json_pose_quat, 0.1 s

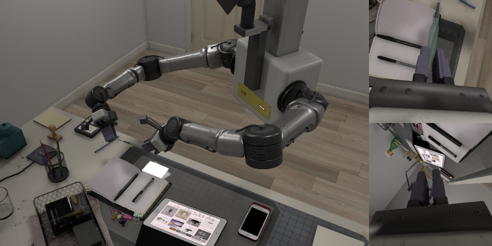R 652 -133 159, 4 84 -55, -55 -44 -71, 11. L 553 -6 173, 48 -57 -67, -77 -64 0, 11. Base. Camera 889 911 1037, -37 -69 -62, -88 48 -1
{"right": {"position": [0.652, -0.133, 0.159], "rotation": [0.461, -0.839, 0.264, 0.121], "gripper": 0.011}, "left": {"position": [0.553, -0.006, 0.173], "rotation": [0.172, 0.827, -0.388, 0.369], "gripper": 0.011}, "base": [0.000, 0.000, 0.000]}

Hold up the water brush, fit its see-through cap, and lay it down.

{"right": {"position": [0.642, -0.122, 0.159], "gripper": 0.000}, "left": {"gripper": 0.000}}
